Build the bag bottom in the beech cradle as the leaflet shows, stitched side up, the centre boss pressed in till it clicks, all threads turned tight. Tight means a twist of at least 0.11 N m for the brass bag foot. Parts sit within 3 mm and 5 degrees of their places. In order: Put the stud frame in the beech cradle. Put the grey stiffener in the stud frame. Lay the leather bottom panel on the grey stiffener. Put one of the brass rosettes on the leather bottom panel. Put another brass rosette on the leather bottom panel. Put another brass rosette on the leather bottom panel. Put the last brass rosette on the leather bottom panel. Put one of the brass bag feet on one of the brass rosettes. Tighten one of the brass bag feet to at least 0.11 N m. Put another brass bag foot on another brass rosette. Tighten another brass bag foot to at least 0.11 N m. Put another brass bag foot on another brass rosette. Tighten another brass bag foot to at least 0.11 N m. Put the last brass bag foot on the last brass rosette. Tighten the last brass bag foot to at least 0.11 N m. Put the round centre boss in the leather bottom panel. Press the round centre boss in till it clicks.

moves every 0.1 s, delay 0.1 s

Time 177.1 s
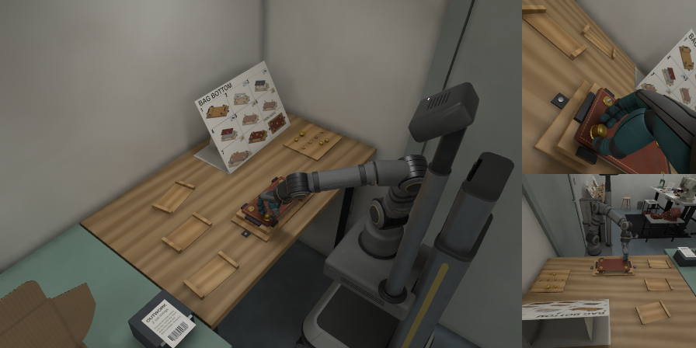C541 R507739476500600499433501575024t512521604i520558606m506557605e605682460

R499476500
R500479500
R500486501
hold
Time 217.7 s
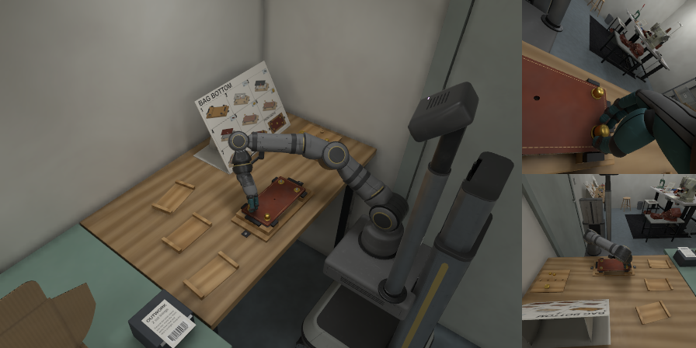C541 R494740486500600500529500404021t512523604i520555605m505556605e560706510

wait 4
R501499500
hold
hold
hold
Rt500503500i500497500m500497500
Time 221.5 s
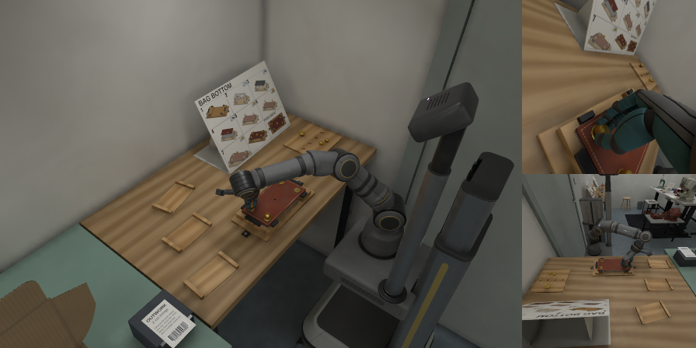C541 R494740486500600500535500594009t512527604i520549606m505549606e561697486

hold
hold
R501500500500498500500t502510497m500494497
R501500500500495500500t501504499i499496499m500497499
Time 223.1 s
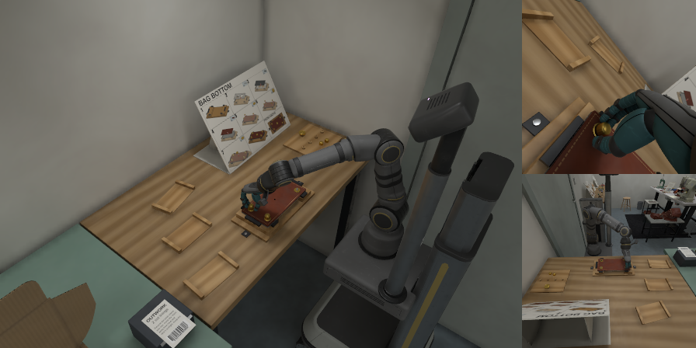C541 R494740485502600500415502553021t512523604i520556606m506556605e593679487

R498497502499441503500
R498497503499440502500
R498498503499437502500
R498498502499435501500
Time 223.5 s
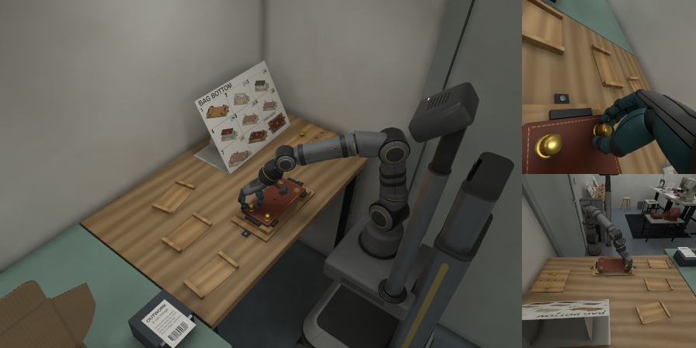C541 R494740485502600501401502488021t512523604i520556606m506556606e596679488

R499498500498434501500e466523557
R500498500498433501500
R500499502498433500500
R500499502499433500500
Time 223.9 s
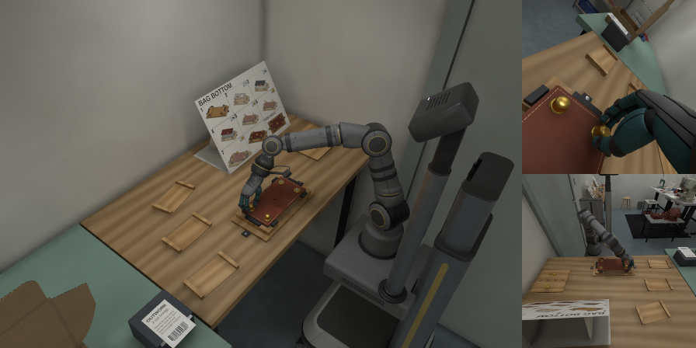C541 R494740485500600501434501425021t512523604i520556606m506556606e587684504

R500501502500434499500
R500502502500434499500
R501503502500447499500
R501503502500467498500
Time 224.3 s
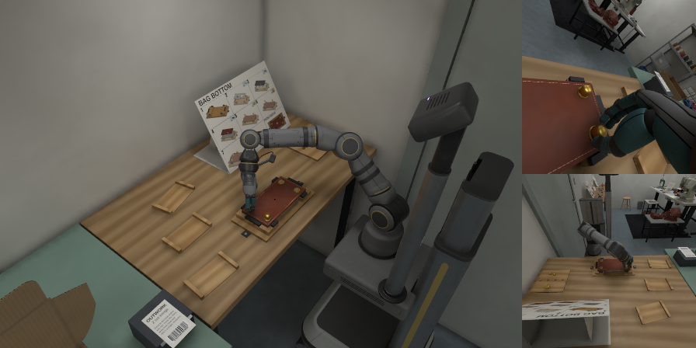C541 R494739485499600500494500400021t513522604i520556606m506556606e568699512

hold
hold
hold
R501500501500500500500
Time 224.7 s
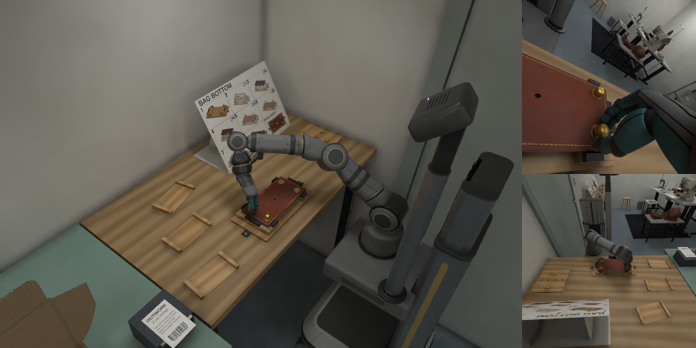C541 R494740486500600500532500405021t513522604i520556606m506556606e559707509

hold
hold
hold
R500499500500501500500t500504500i500495500m500496500
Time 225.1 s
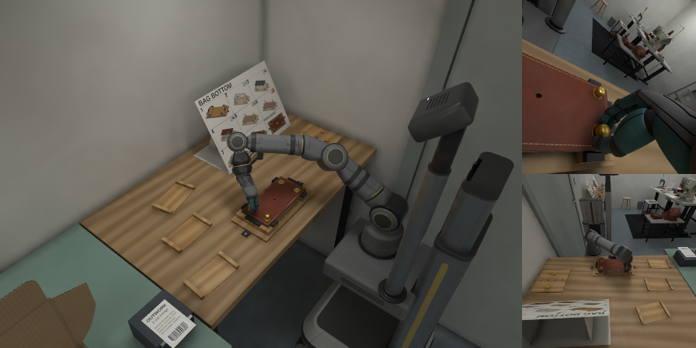C541 R494740486500600500532500405021t513522604i520556606m506556606e559707509

R500499500500502500500t500505500i500493500m500494500
R500499500500504500500t500505500i500493500
R501499501500506500500t501500500i500493500m500494500
R501499501500509500500t500499500i500498499m500494500
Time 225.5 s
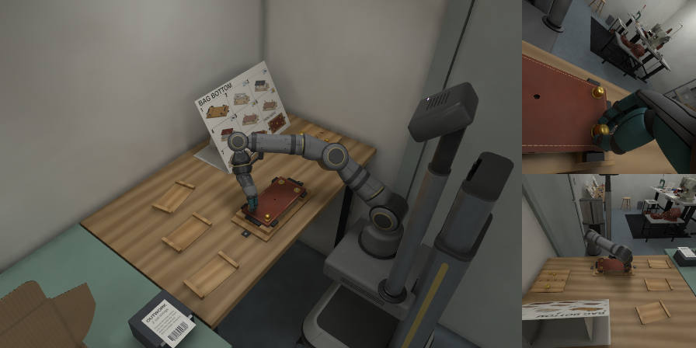C541 R494740486500600500529500404013t513525605i520551606m506551606e560706509

R501499501500513500500t500502499i500495498m500499499
R500499501500524500500t501510498i499495498m499498498
R500499501500537500500t502515496i499493498m499497497
R501498501500550501500m499495498
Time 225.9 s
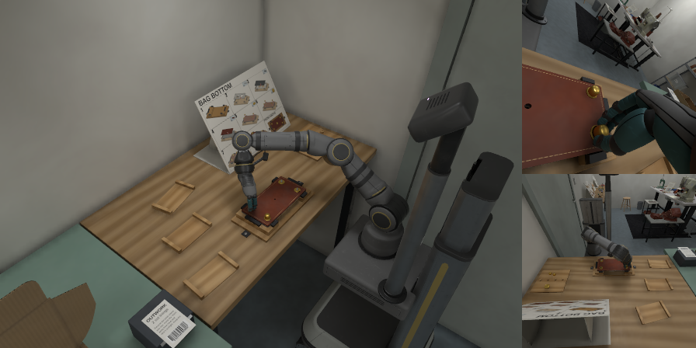C541 R494740486500600500511500401011t512525605i520549606m505549605e564703511

R501499500500559501500
R501499501500565500500t503513496i498492497m500495498
R501499501500568500500t503514496i498491497
R501499501500569500500t504515495m500495497
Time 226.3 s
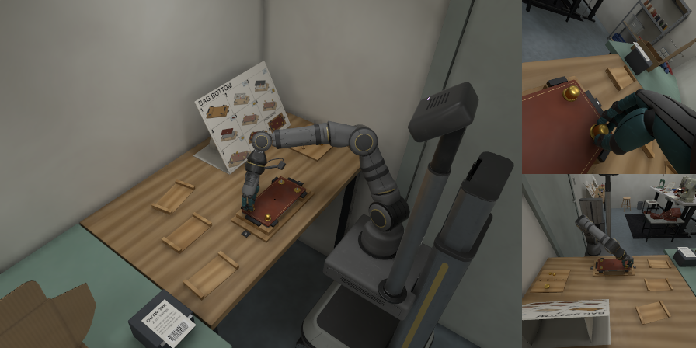C541 R494740486501600501448501415010t511526604i521548606m505548605e580689509

R501499501500568501500
R501499501500565501500
R501499500500562501500m500494498
R501499500500560501500
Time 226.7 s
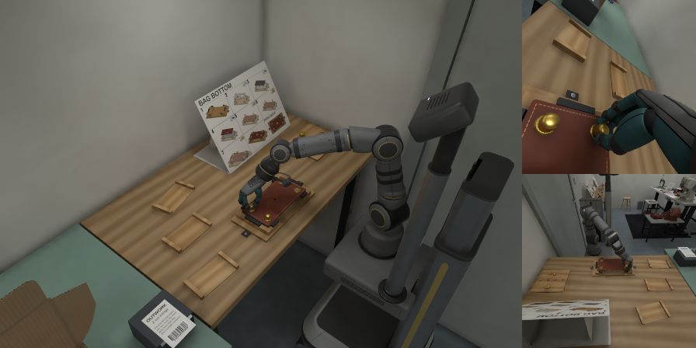C541 R494740486501600500403501474009t511527604i521549606m505549605e594680492

R501499499500558501500i497490496
R500499499500559501500
R500499499501562501500
R499499499501565501500
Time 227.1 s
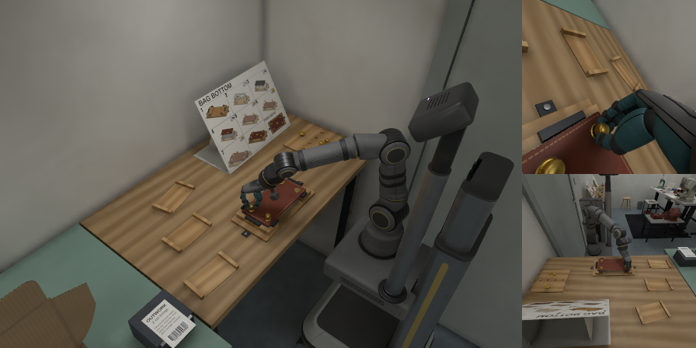C541 R494740486502600499408502539009t511528604i521549606m505549605e596679486

R499499499502568501500t506513496i497489496
R499499500502569501500
R499499500502569500500
R499499499502569500500
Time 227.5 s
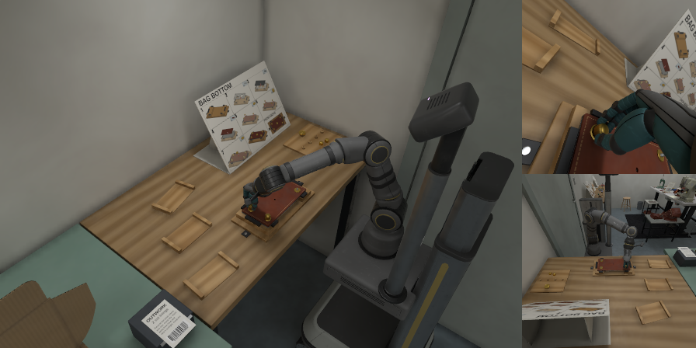C541 R494740486500600498460502591010t512527604i521549606m505549605e583682489

R499500499502568499500
R500500499502560499500
R500500499501541499500
hold
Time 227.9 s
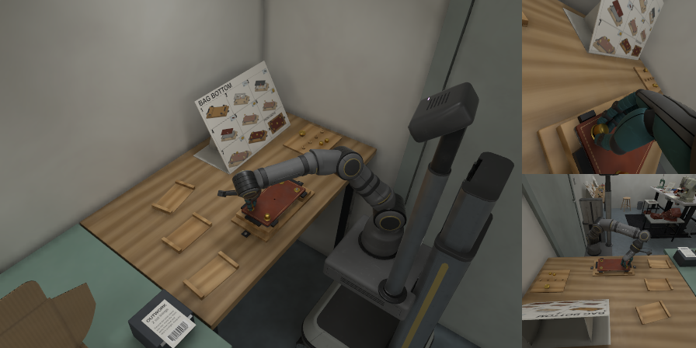C541 R494740486500600499531501595010t512527604i521549606m505549605e564694486

hold
hold
hold
R500500501
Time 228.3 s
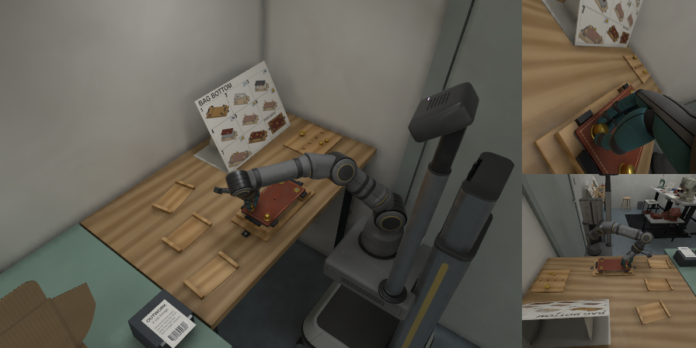C541 R494740486500600500541500591010t512527604i521549606m505549605e560698484

hold
hold
hold
hold
R500499500500498500500t503507499i498495499m500498499
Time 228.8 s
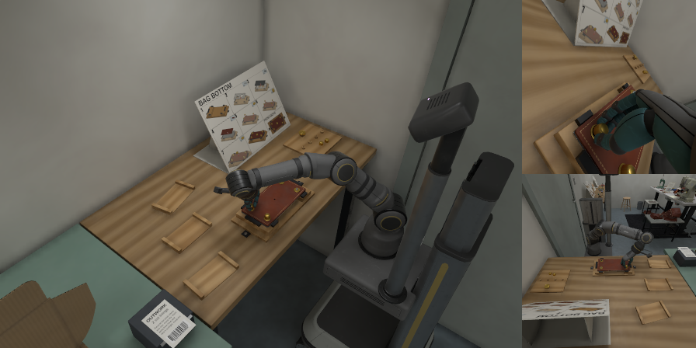C541 R494740486500600500541500591009t512527604i521549606m505548605e560698485

R500499500500495500500t500499500i500501500m500501500
R500499499500489500500
R500500500500481500500t500498500i500501500m500501500
R500500500500467500500t500498500i500501500m500502500
